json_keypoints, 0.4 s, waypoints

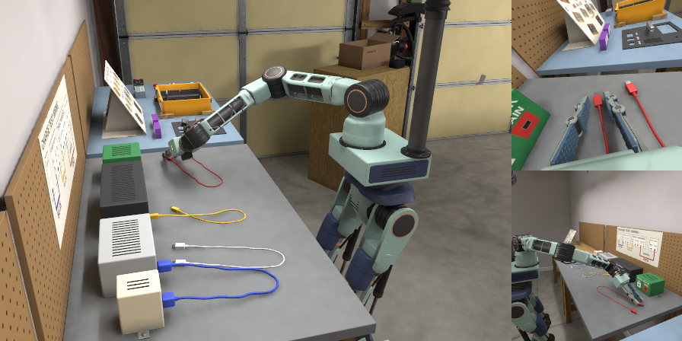R 609 -444 887, 26 -80 -53, -95 -31 0, 33. Base. Camera 765 1316 1590, -25 -88 -40, -96 27 0
{"arm": {"points": [577.4, -347.2, 951.3, 634.0, -435.4, 887.1, 583.8, -451.9, 887.3]}, "base": [0.0, 0.0, 0.000]}

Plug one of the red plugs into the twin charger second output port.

{"arm": {"points": [577.5, -348.8, 948.0, 634.5, -436.7, 883.8, 584.3, -453.4, 883.9]}, "base": [-0.1, 0.0, 0.000]}
